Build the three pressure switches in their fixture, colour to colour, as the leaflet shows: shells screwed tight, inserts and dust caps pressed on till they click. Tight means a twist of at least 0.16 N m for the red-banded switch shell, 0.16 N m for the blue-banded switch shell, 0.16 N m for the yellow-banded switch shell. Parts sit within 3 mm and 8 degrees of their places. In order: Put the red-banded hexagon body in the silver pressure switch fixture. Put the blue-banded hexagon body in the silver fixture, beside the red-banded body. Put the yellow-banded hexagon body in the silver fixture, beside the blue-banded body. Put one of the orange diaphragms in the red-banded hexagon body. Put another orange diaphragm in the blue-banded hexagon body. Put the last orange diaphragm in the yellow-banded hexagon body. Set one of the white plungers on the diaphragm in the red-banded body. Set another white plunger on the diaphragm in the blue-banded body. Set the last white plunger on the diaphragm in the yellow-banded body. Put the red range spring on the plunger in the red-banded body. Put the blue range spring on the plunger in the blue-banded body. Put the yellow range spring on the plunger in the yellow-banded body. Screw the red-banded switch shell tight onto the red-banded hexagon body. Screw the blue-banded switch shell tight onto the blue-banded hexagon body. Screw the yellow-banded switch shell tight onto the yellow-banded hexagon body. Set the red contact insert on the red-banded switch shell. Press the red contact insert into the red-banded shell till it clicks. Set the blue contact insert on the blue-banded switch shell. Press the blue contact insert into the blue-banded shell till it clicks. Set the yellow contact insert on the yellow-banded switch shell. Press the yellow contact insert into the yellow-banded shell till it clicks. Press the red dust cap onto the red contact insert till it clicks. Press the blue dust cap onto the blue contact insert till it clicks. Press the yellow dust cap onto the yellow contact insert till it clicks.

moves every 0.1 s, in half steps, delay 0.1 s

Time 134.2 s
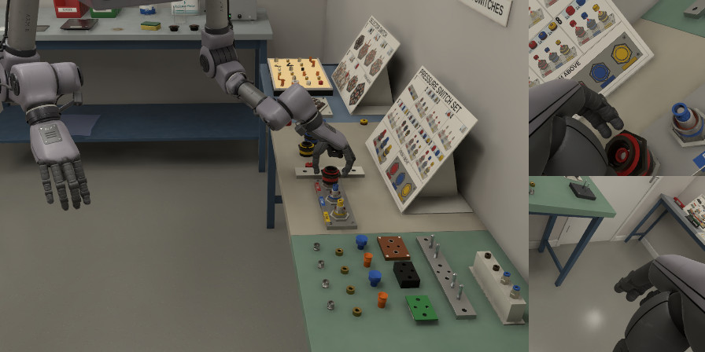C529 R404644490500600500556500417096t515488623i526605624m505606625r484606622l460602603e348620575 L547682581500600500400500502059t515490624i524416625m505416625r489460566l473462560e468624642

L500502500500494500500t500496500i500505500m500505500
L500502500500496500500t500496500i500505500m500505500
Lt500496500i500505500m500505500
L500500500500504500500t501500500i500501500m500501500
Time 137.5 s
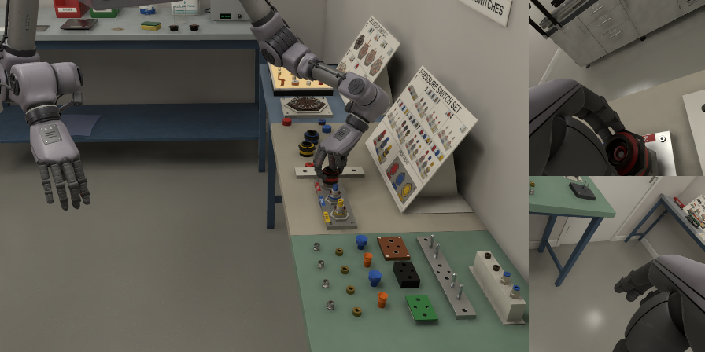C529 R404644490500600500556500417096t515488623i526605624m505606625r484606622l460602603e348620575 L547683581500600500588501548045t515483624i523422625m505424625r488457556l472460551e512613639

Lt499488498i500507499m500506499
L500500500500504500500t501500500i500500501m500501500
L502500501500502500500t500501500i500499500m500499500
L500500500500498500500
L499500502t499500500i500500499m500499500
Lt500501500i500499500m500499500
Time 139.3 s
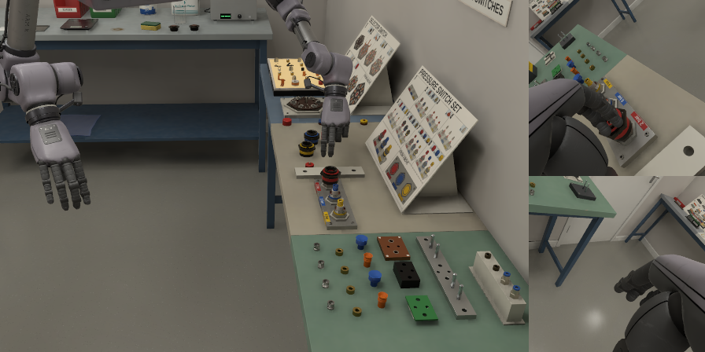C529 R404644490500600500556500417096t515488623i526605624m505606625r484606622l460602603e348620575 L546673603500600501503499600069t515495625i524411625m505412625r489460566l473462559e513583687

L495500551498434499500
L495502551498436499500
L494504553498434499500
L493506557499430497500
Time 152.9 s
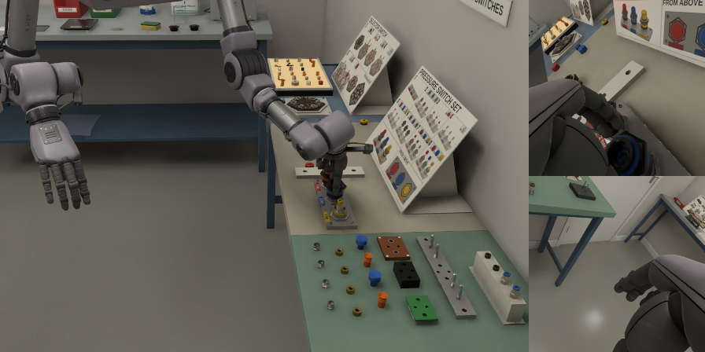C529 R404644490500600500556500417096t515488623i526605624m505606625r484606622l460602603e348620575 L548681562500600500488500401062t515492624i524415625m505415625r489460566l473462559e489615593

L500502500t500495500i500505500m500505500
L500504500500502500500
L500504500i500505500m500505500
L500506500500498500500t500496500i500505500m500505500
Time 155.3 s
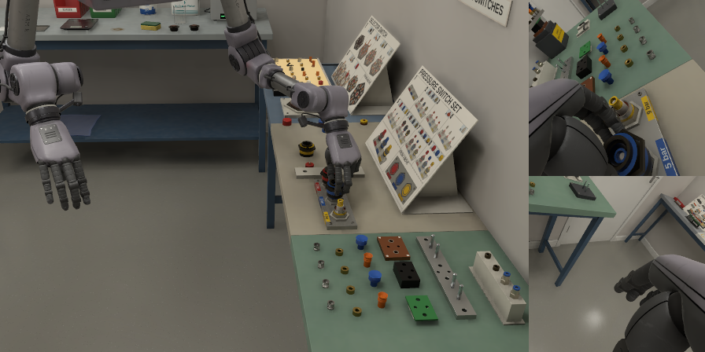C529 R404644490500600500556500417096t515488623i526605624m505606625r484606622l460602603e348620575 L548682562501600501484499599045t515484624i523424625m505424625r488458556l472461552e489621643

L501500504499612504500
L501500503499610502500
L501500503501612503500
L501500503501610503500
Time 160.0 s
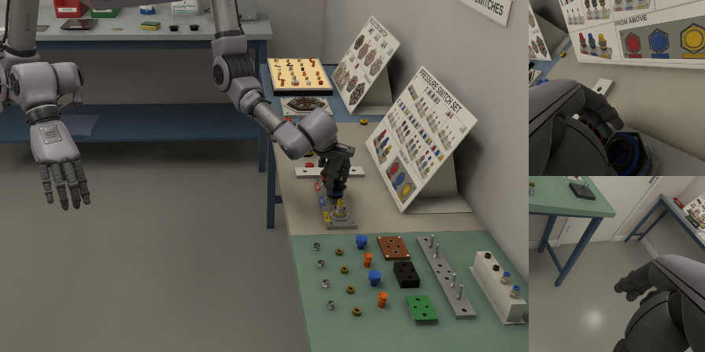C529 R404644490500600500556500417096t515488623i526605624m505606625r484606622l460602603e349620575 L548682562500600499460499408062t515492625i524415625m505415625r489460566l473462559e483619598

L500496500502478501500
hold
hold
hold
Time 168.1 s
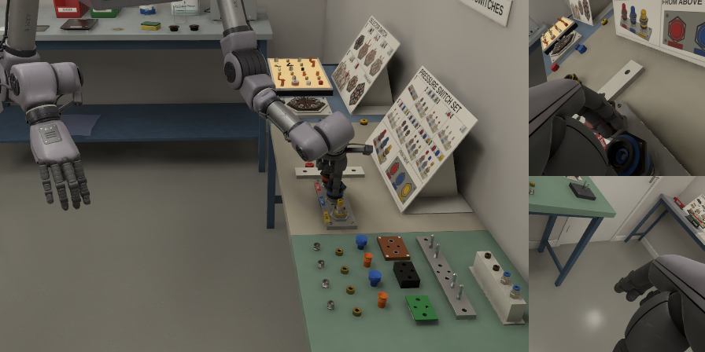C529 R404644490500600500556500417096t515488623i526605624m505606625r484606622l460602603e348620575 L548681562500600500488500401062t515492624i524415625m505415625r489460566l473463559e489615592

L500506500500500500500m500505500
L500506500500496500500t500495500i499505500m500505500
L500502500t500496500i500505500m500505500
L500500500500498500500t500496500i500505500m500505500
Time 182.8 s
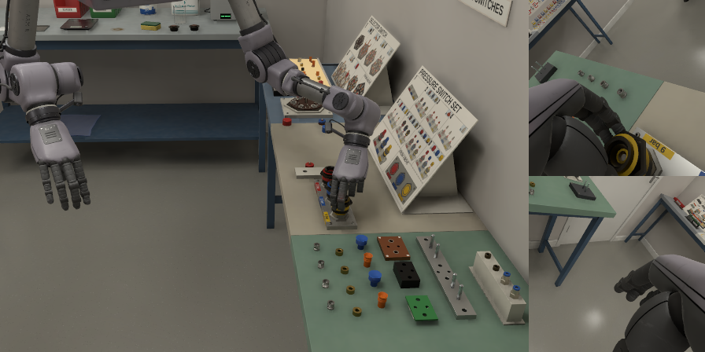C529 R404644490500600500556500417096t515488623i526605624m505606625r484606622l460602603e348620575 L549682542501600500544499590045t516485624i523425625m505426625r488458556l472461551e504617616

L499502502501600503500t501473494l500499500
L499502502502592501500
L499500504502566501500
L499500504502528501500
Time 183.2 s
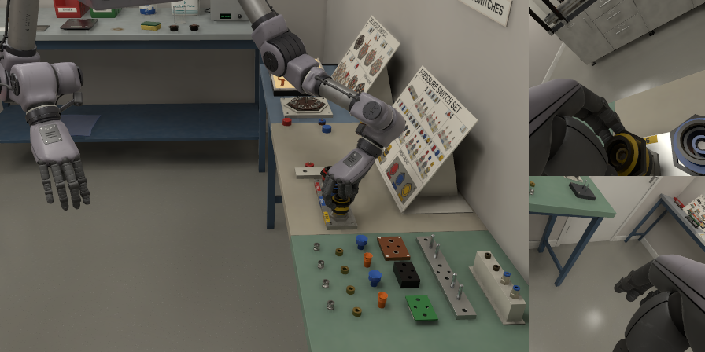C529 R404644490500600500556500417096t515488623i526605624m505606625r484606622l460602603e349620575 L549682543500600499589500546045t516485624i523425625m505426626r488458556l472460551e514604594

L499500504502508501500
hold
Lt501475495i499512498m500513496
Lt500489499i500505500m500506499
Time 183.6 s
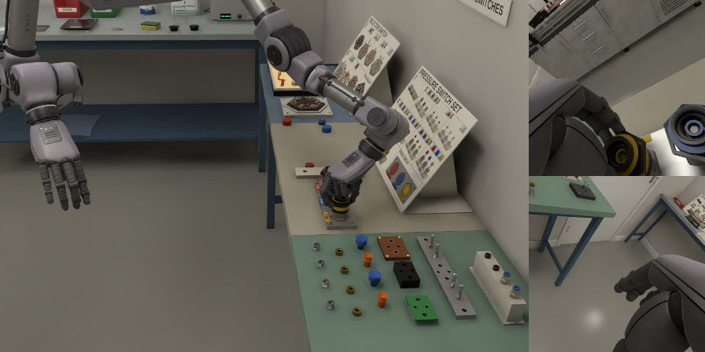C529 R404644490500600500556500417096t515488623i526605624m505606625r484606622l460602603e348620575 L549682543500600500596500527045t515485624i523425625m505426626r488458556l472460551e516601589

L500500500500498500500t501500500i500499500m500500501
L500500500500500500500t500501500m500499500
L501500503500502500500
L504500501t500501500i500499500m500500499
Lt500501500i500498500m500499500
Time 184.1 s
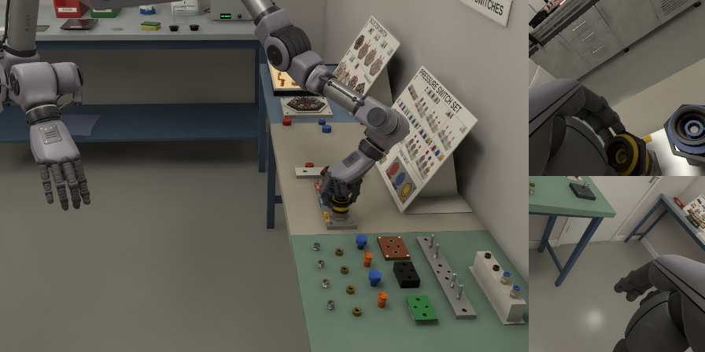C529 R404644490500600500556500417096t515488623i526605624m505606625r484606622l460602603e348620575 L549682543500600500596500527049t515487624i523423625m505424626r488458556l472460551e516600589

L504500501500474500500t500505500i501495500m500494500r500501502l500501501
L504498501500440500500t500506500i501491500m500489499r500501505l500501504
L500498506500420500500t501504500i501493500m500490499r500502506l500501504
L497498501500408500500i500497500r500502506l500501505
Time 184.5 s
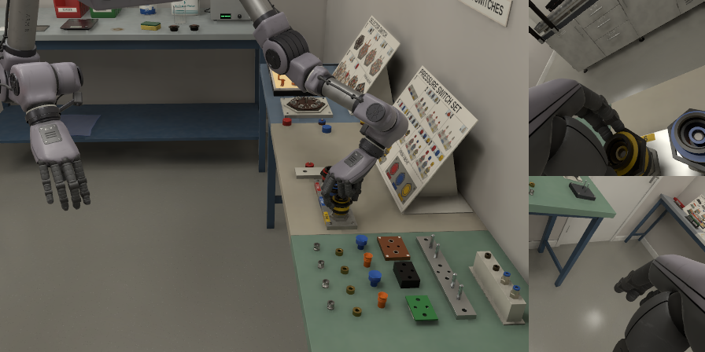C529 R404644490500600500556500417096t515488623i526605624m505606625r484606622l460602603e348620575 L550682543500600500589500546058t514491624i524418625m505418626r488458558l472460552e514606596

L496498499500398500500m500500499r500501505l500501504
L498498499497396501500m500502500r500500504l500501504
L498496499496396501500t500499500l500501503
L498498499498396499500
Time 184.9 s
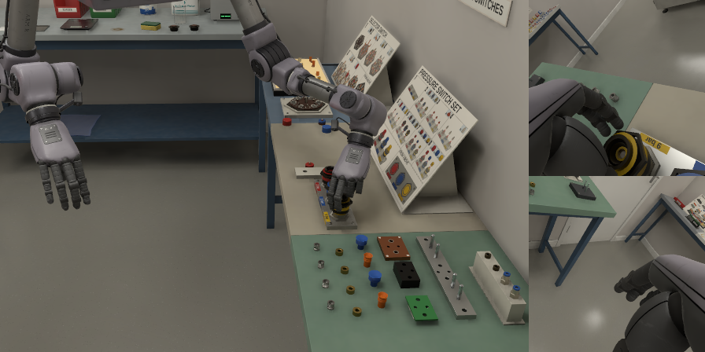C529 R404644490500600500556500417096t515488623i526605624m505606625r484606622l460602603e348620575 L550681543500600501537499593064t515492624i524415625m505413625r489460565l473462558e504617617

L498500499498396499500
L499500497499394497500
L499498497499396497500
L499498497499394497500
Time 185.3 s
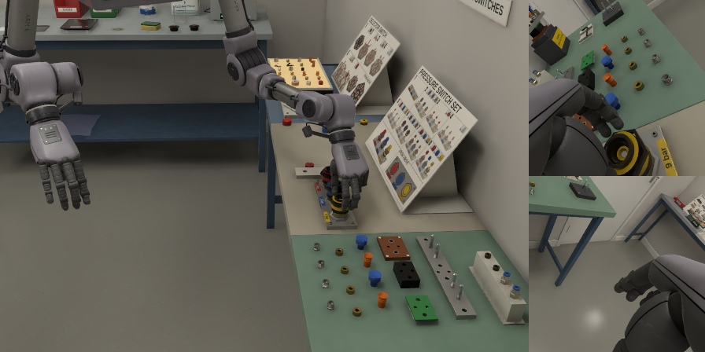C529 R404644490500600500556500417096t515488623i526605624m505606625r484606622l460602603e348620575 L550681544499600501462499593062t515492624i524415625m505414625r489460566l473462559e487623623

L499500497501396498500
L499500497501394498500
L499498496501394496500
L499500497501396496500
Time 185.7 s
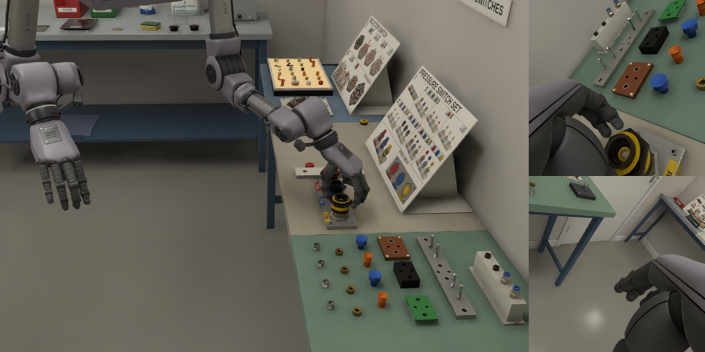C529 R404644490500600500556500417096t515488623i526605624m505606625r484606622l460602603e349620575 L550681544498600500408499539062t515492624i524415625m505414625r489460566l473462559e474624614

L499498497501396498500
L499498497503394499500
L501498498503396499500
L501498498502394501500
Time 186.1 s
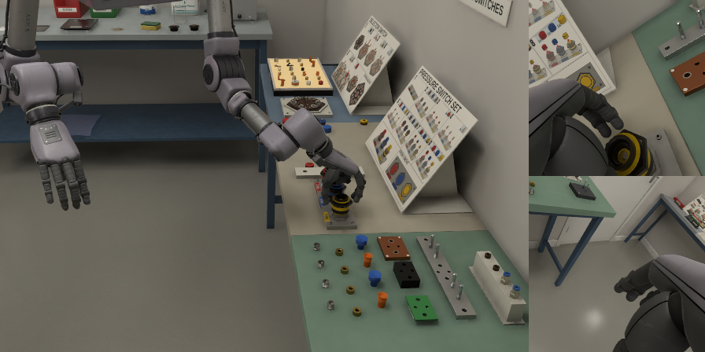C529 R404644490500600500556500417096t515488623i526605624m505606625r484606622l460602603e349620575 L549681543500600499407499464062t515492624i524415625m505414625r489460566l473462559e475620598

L501498498502396501500
L503496499502396501500
L500496500502408501500
L499496502502446501500
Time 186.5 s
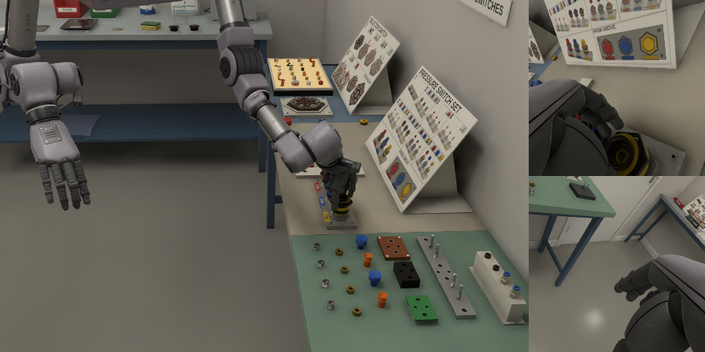C529 R404644490500600500556500417096t515488623i526605624m505606625r484606622l460602603e348620575 L550681543500600499458499409062t515492624i524415625m505414625r489460566l473462559e489608580

L499498502502482501500
hold
hold
hold
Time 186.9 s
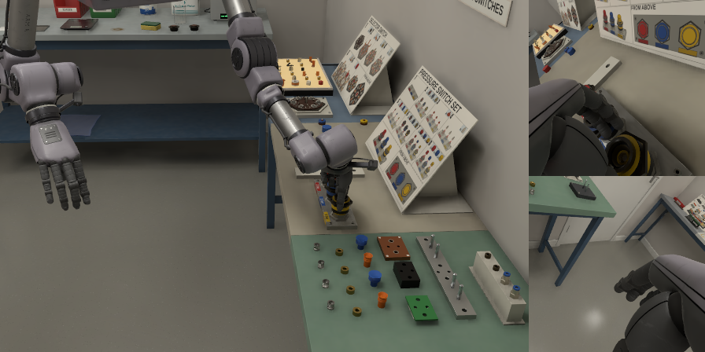C529 R404644490500600500556500417096t515488623i526605624m505606625r484606622l460602603e348620575 L550681543501600500481500402062t515492624i524415625m505414625r489460566l473462559e495602574

L498502499500502500500i500501500
L498504499t500496500i500504500m500504500
L500504500t500495500i500505500m500505500
L500504500500498500500i500505500m500505500
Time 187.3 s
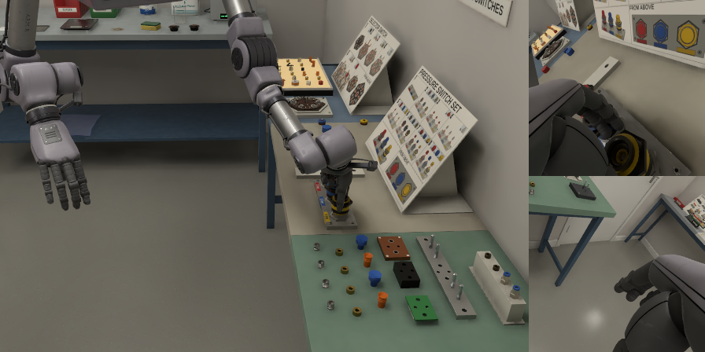C529 R404644490500600500556500417096t515488623i526605624m505606625r484606622l460602603e348620575 L549681543500600500480500402059t515490624i524417625m505416625r489460566l473462559e495602574

Lt500496500i500505500m500505500
Lt500496500i500505500m500505500
Lt500496500i500505500m500505500
L502500501500506500500t500501500i500499500m500505500
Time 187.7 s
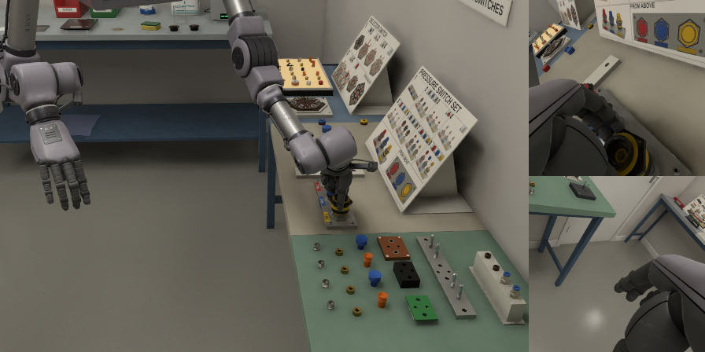C529 R404644490500600500556500417096t515488623i526605624m505606625r484606622l460602603e348620575 L549682543501600500481500402049t515486625i523422625m505422625r489460566l473462559e495601574

L500500500500542500500t500496500i500502500m500502500
L498502499500582500500t501485498i499507499m500505499r500500498l500500498
L496504501500600500500t501475495i499513498m500509497r500500497
L500502500500604500500t501474494i499514497m500511496l500500497
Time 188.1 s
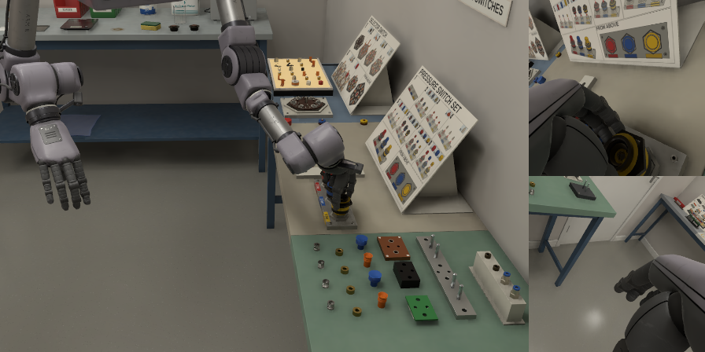C529 R404644490500600500556500417096t515488623i526605624m505606625r484606622l460602603e348620575 L550682543500600500452500412047t516485625i523422625m505424625r489460566l473462559e488609581

L500500500500606500500t501474494i499516497m500513496r500500497
L499500502499604497500t502474494i499516497r500500497l500500498
L499500502499606497500l500500498
L499500502498606499500r500500497l500500498
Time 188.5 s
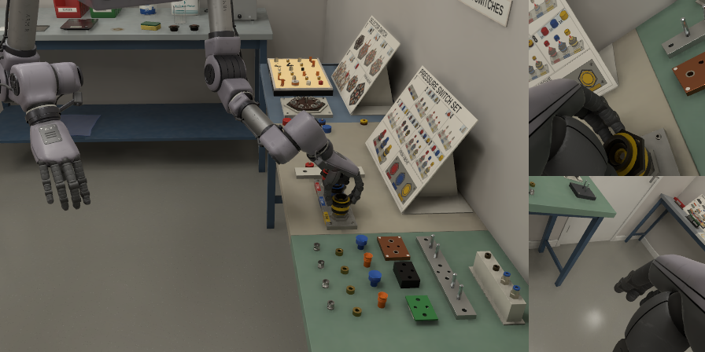C529 R404644490500600500556500417096t515488623i526605624m505606625r484606622l460602603e348620575 L550682543500600500402500479045t515483624i523423625m505424625r489460561l473462556e475620598

L500500500500606500500
L500500500498604499500r500499497l500499498
L499500502498606499500
L499500502498606499500
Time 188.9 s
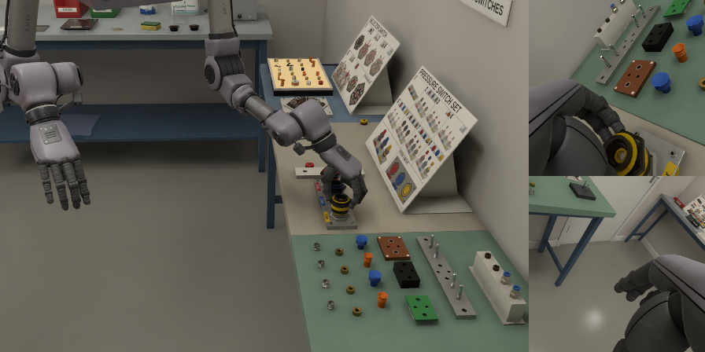C529 R404644490500600500556500417096t515488623i526605624m505606625r484606622l460602603e348620575 L550682543500600501415500553045t515483624i523423625m505424625r488459558l473462554e474624614

L500500500499606502500t503474494r500499498l500499498
L500500500499604502500
L501500503499604502500
L499500502499604502500
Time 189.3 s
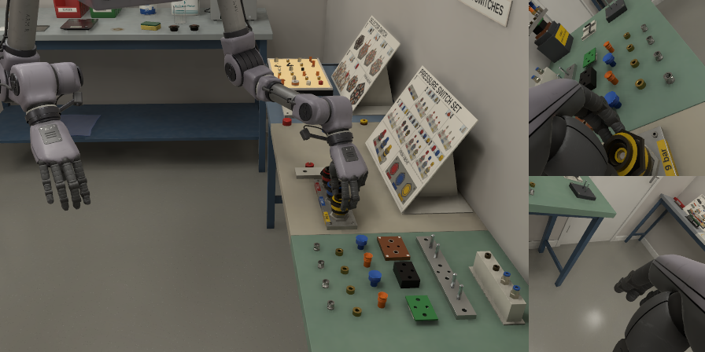C529 R404644490500600500556500417096t515488623i526605624m505606625r484606622l460602603e348620575 L550682543501600501477499597045t515483624i523423625m505424625r488458556l472461551e487623623

L501500503499604504500
L501500503499604504500
L502500501499604502500
L502500501501604503500
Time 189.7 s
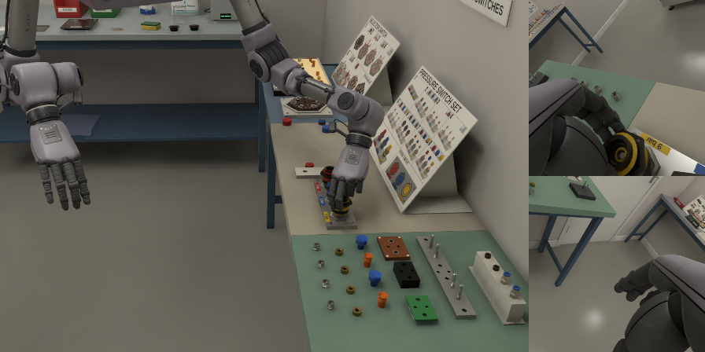C529 R404644490500600500556500417096t515488623i526605624m505606625r484606622l460602603e348620575 L550682543501600500543500590045t515483624i523423625m505424625r488458556l472461551e504617616

L501500503501594503500
L502500501502588501500
L499500502502568501500
L499498502502534501500
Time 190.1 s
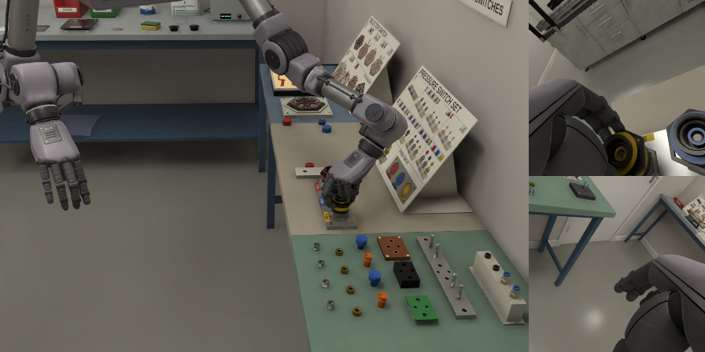C529 R404644490500600500556500417096t515488623i526605624m505606625r484606622l460602603e349620575 L550682543500600500594500535045t516483624i523423625m505424625r488458556l472461551e514604594

hold
hold
hold
L500500500500498500500t501487498i499508499m500507499
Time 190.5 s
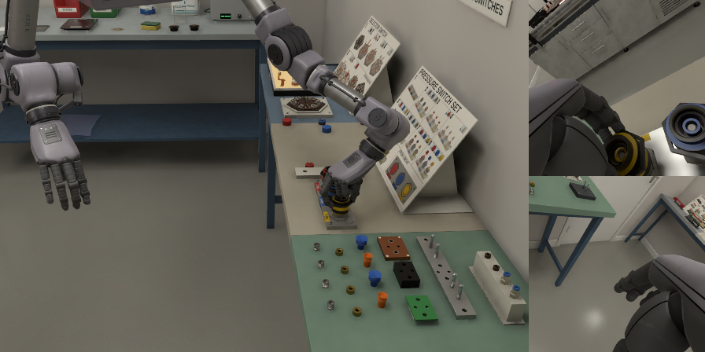C529 R404644490500600500556500417096t515488623i526605624m505606625r484606622l460602603e348620575 L550682543500600500596500527045t516483624i523423625m505424625r488458556l472461551e516600588

Lt500499500i500501500m500501500
L500500500500502500500t500501500i500499500m500499500
Li500499500
Lt501500500i500499500m500499500
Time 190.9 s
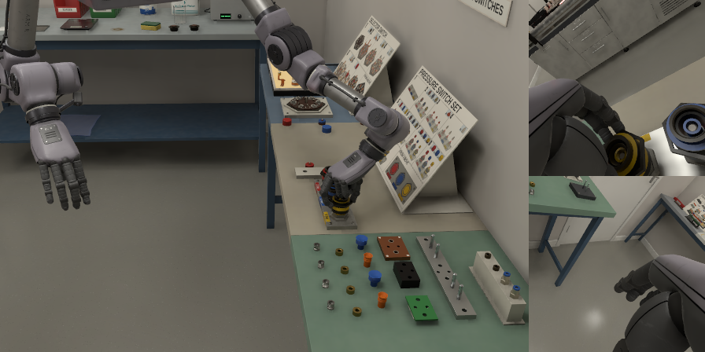C529 R404644490500600500556500417096t515488623i526605624m505606625r484606622l460602603e348620575 L549682543500600500596500526048t515485625i523421625m505423625r488458556l472461551e516600588

L502500501500494500500t500501500i500499500m500499500
L502500501500466500500t500505500i500495500m500495500r500500501
L501498503500436500500t500508500i501491500m500491500r500501505l500501504
L499500504500420500500t500506500i501494500m500492500r500502507
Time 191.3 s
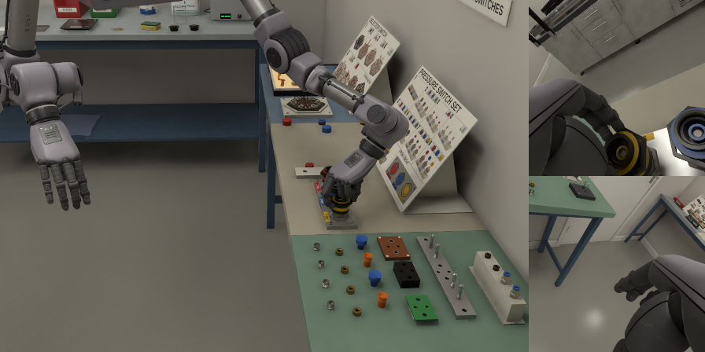C529 R404644490500600500556500417096t515488623i526605624m505606625r484606622l460602603e348620575 L550682543500600500591499542054t515488625i524418625m505419625r488458556l472461551e515603592

L498498499498408499500t500503500i500498500m500496500r500502507l500501505
L498496499497400501500m500501500r500501505l500501505
L497498501497396501500m500501500r500500503
L497498501498394499500t500499500i500501500m500501500r500500502
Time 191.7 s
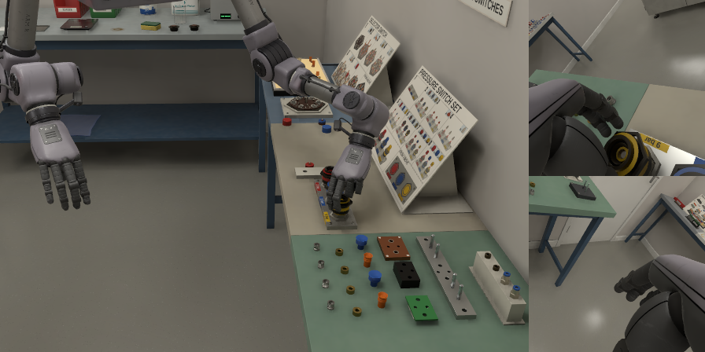C529 R404644490500600500556500417096t515488623i526605624m505606625r484606622l460602603e348620575 L550681543500600501542499591064t515492625i524414625m505414625r489460564l473462558e506616614

L498498499498396499500
L498500499498396499500r500500501
L501500498499394497500
L499500497499396497500
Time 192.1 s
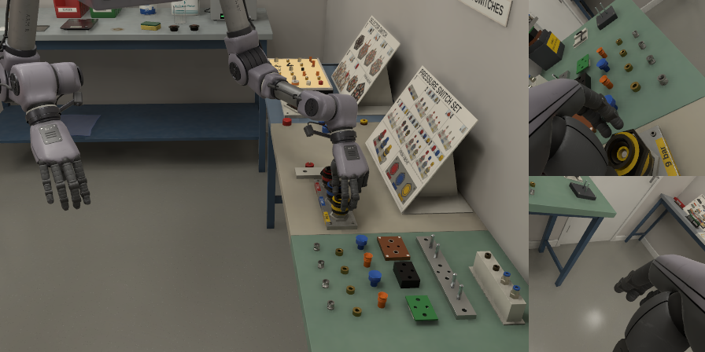C529 R404644490500600500556500417096t515488623i526605624m505606625r484606622l460602603e348620575 L550681544499600501467499594063t515492625i524415625m505414625r489460566l473462559e490623624

L499500497499396497500
L498500499501396498500
L499500497501396496500
L499500496501394496500
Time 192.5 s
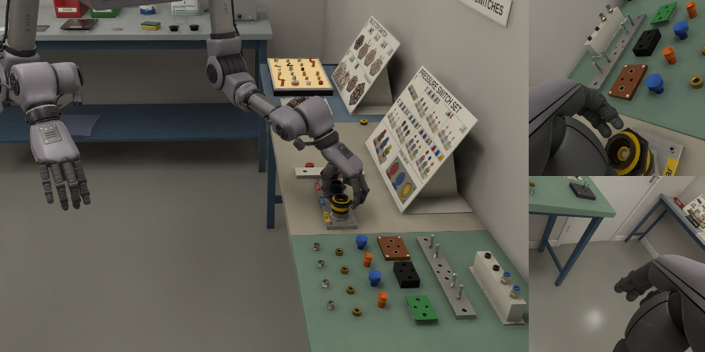C529 R404644490500600500556500417096t515488623i526605624m505606625r484606622l460602603e349620575 L550681544498600500411499545062t515492625i524415625m505414625r489460566l473462559e475624616

L499500497501396498500
L501498498503394499500
L501498498503394499500
L499498496503396499500
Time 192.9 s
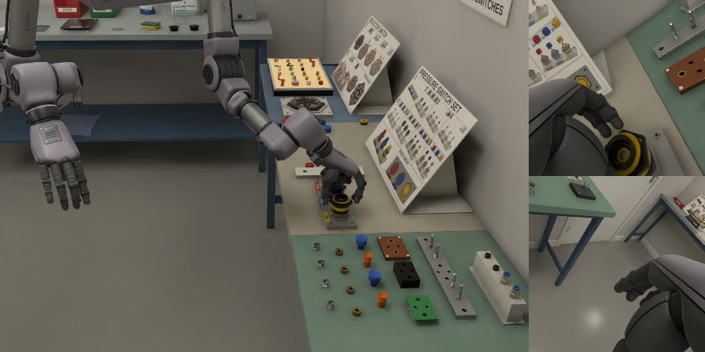C529 R404644490500600500556500417096t515488623i526605624m505606625r484606622l460602603e349620575 L550681543499600499405499469062t515492625i524415625m505414625r489460566l473462559e474621601

L501500498502398501500
L500498500502394501500
L502496501502396501500
L500496500502416501500
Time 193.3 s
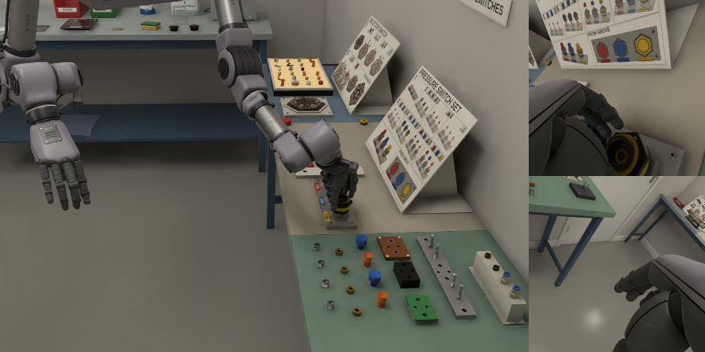C529 R404644490500600500556500417096t515488623i526605624m505606625r484606622l460602603e349620575 L550681543500600499454499411062t515492625i524415625m505414625r489460566l473462559e486611583

L500496500504456501500
hold
hold
hold
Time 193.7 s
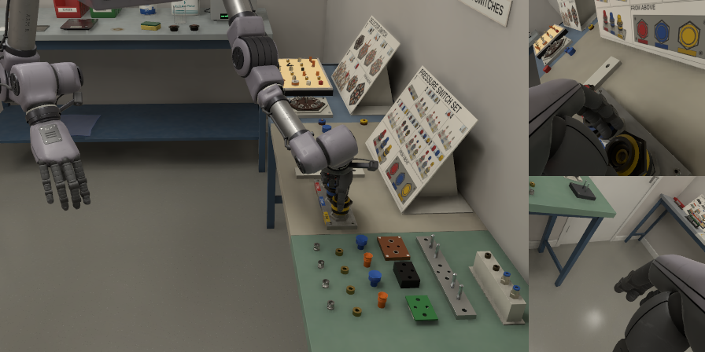C529 R404644490500600500556500417096t515488623i526605624m505606625r484606622l460602603e348620575 L550681543500600500481500402062t515492625i524415625m505414625r489460566l473462559e495601573

L500502500500502500500t500497500i500503500m500503500
L500504500t500495500i500505500m500505500
L500506500500498500500m500505500
L500504500500494500500t500496500i500505500m500505500
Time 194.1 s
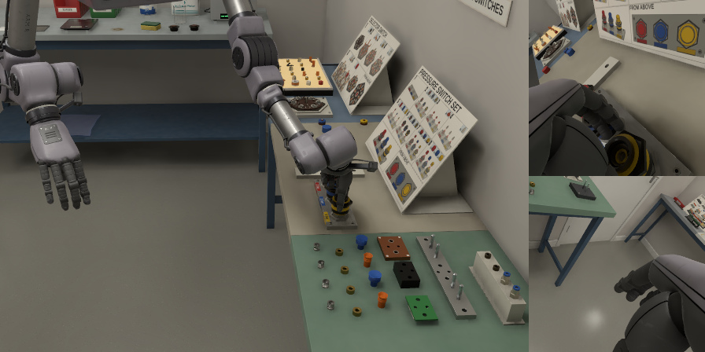C529 R404644490500600500556500417096t515488623i526605624m505606625r484606622l460602603e348620575 L549682543500600500481500402056t515489625i524418625m505418625r489460566l473462559e495601573

L500500500500494500500t500496500i500505500m500505500
L500500500t499496500i500505500m500505500
L500502500500498500500t499496500i500505500m500505500
L500502500500504500500t500499500i500501500m500501500
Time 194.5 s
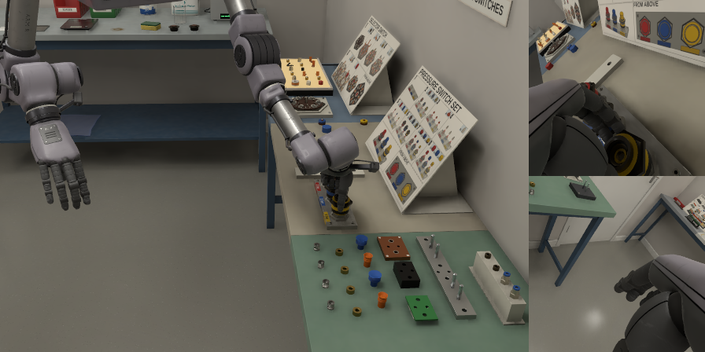C529 R404644490500600500556500417096t515488623i526605624m505606625r484606622l460602603e348620575 L550682543500600500484500401048t515486625i523423625m505423626r489460566l473462559e496599572

L499500497499538502500t501489499i500504500m500504499r500500499l500500499
L498502499499578502500t502479496i499509498m500509497r500500497l500500497
L497502501498598499500t502474494i499514497m500513496
L499502502499604497500r500500497
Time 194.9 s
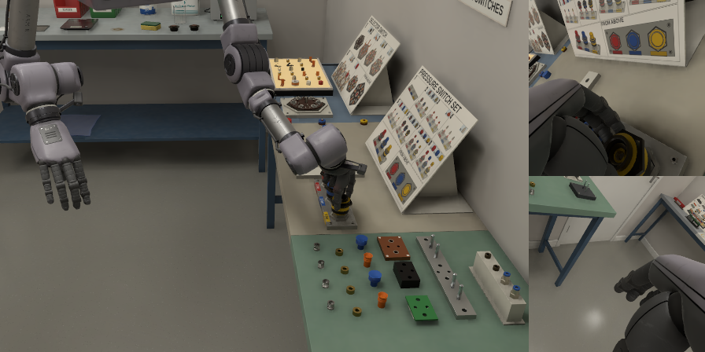C529 R404644490500600500556500417096t515488623i526605624m505606625r484606622l460602603e348620575 L550682543499600500457500410046t515484625i523422626m505423625r489460565l473462558e490607579

L500500500501606498500t502474494i499516497m500514496r500500497l500500498
L500500500500604500500l500500498
L499500502498606499500r500500497l500500498
L499500502498606499500i499515498r500499497l500499498
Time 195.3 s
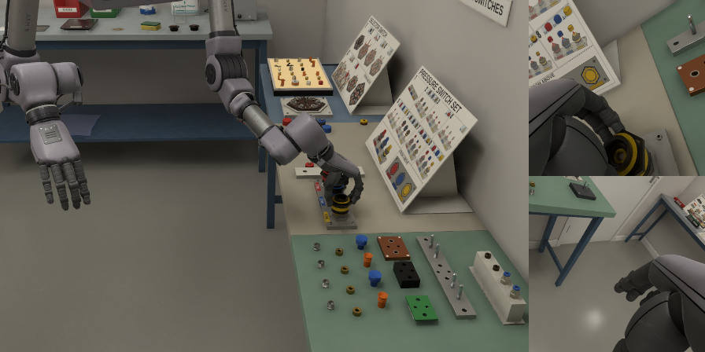C529 R404644490500600500556500417096t515488623i526605624m505606625r484606622l460602603e348620575 L550682543499600501406499465045t515483624i523423625m505424625r489460561l473462555e476619597

L497500501498606499500
L499500502498606499500
L499502502498608499500i499515497r500499498l500499498
L499502502498606499500
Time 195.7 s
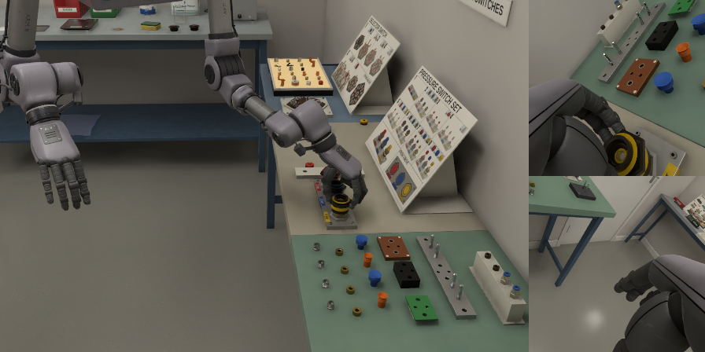C529 R404644490500600500556500417096t515488623i526605624m505606625r484606622l460602603e348620575 L550682543499600501409499541045t515483624i523423626m505424625r488459558l473462553e474624613

L499500502498604499500
L499500502499606502500r500499499l500499499
L499500502499606502500
L501500503499608502500
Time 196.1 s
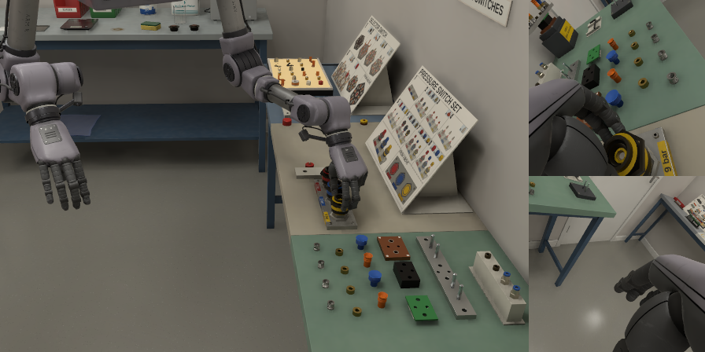C529 R404644490500600500556500417096t515488623i526605624m505606625r484606622l460602603e348620575 L550682543500600501464500593045t515483624i523424625m505424625r488458556l472461551e486623623

L501500503499608502500
L501500503499604502500
L501500503499606502500
L501500503501604503500
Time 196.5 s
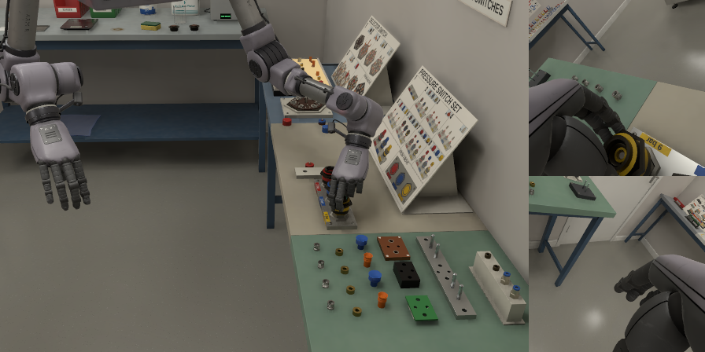C529 R404644490500600500556500417096t515488623i526605624m505606625r484606622l460602603e348620575 L549682543501600500550500587045t515483624i523424625m505424625r488457556l472460551e504617617

L502500501501596503500
L502500501502586501500
L501500503502568501500
L501500503502540501500
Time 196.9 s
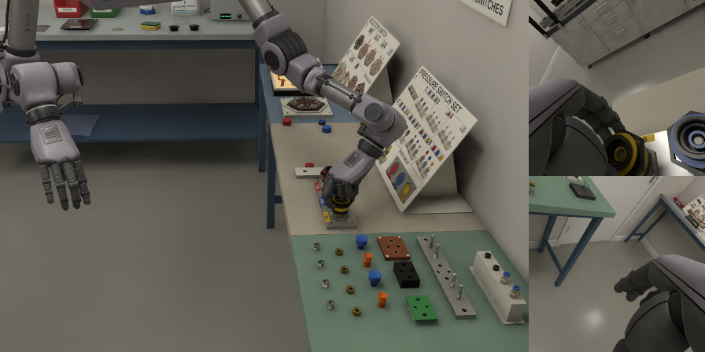C529 R404644490500600500556500417096t515488623i526605624m505606625r484606622l460602603e349620575 L550682543500600500590500543045t516483624i523423625m505424625r488457556l472460551e514605595

hold
L499500502
hold
hold
Lt501484497i499509498m500508498
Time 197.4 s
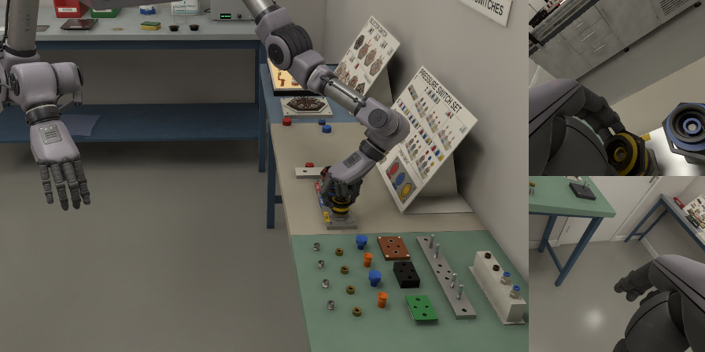C529 R404644490500600500556500417096t515488623i526605624m505606625r484606622l460602603e348620575 L549682543500600500596500527045t515483624i523423625m505424625r488457556l472460551e516599588

L502500501500498500500t500497500i500502500m500501500
L502500501500500500500t500501500i500499500m500499500
L502500501500504500500
Lt500501500i500499500m500499500
L500500500500494500500
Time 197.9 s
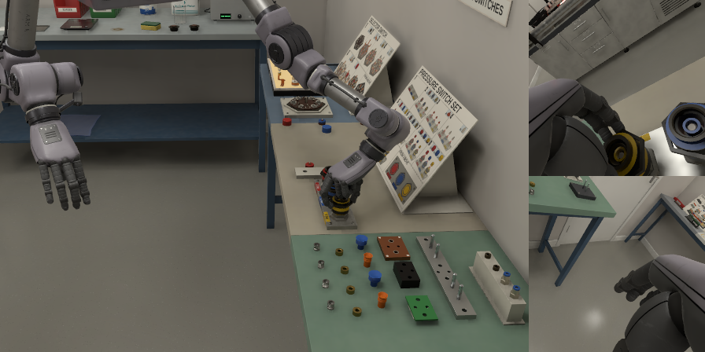C529 R404644490500600500556500417096t515488623i526605624m505606625r484606622l460602603e348620575 L550682543500600500596500526049t515485624i523421625m505422625r488457556l472460551e517598587

L499500502500466500500t500504500i500497500m500496500
L499500502500436500500t500507500i501493500m500492500r500502504l500501503
L499498504500418500500t500506500m500491500r500501505l500501504
L500496500498406499500i500496500r500500506l500501504
